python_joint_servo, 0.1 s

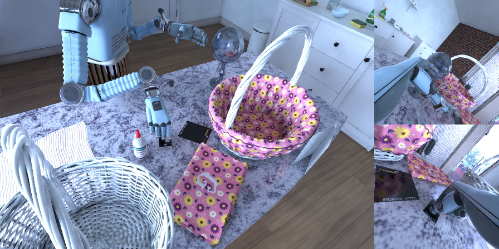R joints 11 41 -8 119 -5 -97 72, 478 -398 16, 1 0 -100, 58 -82 1, 0, tips 19 80 125, 17 99 126, 6 66 80, -9 63 66, -21 61 58. L joints -7 17 -7 142 32 -35 69, 454 67 205, 26 -96 -14, -97 -25 -8, 108, tips 16 -23 126, 25 -155 127, 7 -155 127, -11 -156 122, -28 -156 103. Torso joints 318. Camera 677 -944 702, -14 67 -73, 96 26 6
right.servo_j([0.186, 0.722, -0.141, 2.072, -0.085, -1.689, 1.262])
right.gripper.move(0.000)
right.move_thumb(0.019, 0.080, 0.125)
right.move_index(0.017, 0.099, 0.126)
right.move_middle(0.006, 0.066, 0.080)
right.move_ring(-0.009, 0.063, 0.066)
right.move_little(-0.021, 0.061, 0.058)
left.servo_j([-0.131, 0.301, -0.121, 2.472, 0.556, -0.610, 1.202])
left.gripper.move(0.108)
left.move_thumb(0.016, -0.023, 0.126)
left.move_index(0.025, -0.155, 0.127)
left.move_middle(0.007, -0.155, 0.127)
left.move_ring(-0.011, -0.156, 0.122)
left.move_little(-0.028, -0.156, 0.103)
torso.move(0.318)

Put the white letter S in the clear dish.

right.servo_j([0.185, 0.721, -0.144, 2.069, -0.086, -1.688, 1.263])
right.move_thumb(0.016, 0.081, 0.125)
right.move_index(0.017, 0.097, 0.126)
right.move_middle(0.007, 0.067, 0.077)
right.move_ring(-0.010, 0.063, 0.066)
right.move_little(-0.020, 0.061, 0.058)
left.servo_j([-0.129, 0.300, -0.121, 2.472, 0.556, -0.612, 1.202])
